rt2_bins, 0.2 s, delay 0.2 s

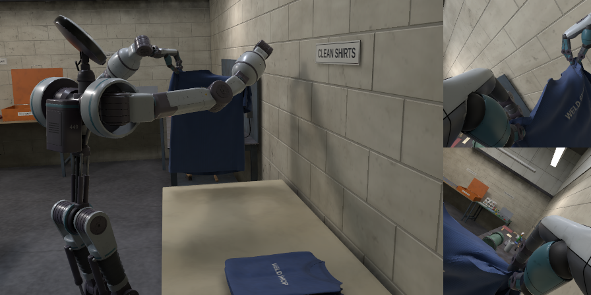R 959 -160 652, 27 41 -87, 50 71 49, 0, tips 21 48 153, 31 67 156, 6 64 154. L 694 107 694, 50 -4 -87, -86 6 -50, 0, tips 22 -51 151, 31 -69 156, 6 -63 153. Base. Camera -1045 -1544 774, 77 60 -22, 61 -79 -3

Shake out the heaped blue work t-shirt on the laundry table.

0 124 124 120 127 128 128 255 128 128 128 128 128 128 128 128 128 123 123 120 128 128 128 255 128 128 128 128 128 128 128 128 128 128 128 128
